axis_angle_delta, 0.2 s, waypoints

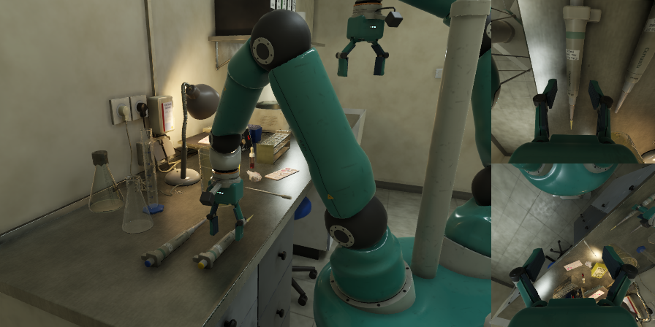R 304 16 1298, 0 0 -100, 0 100 0, 96. L 313 366 938, -3 2 -100, 71 71 -1, 56. Camera -384 580 1343, 89 -34 -30, -36 -93 -1

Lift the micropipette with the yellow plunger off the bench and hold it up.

right position: -0.1 0.0 0.0
left position: 0.0 0.0 -1.7; rotation: 0.55 -0.83 0.06 0.2
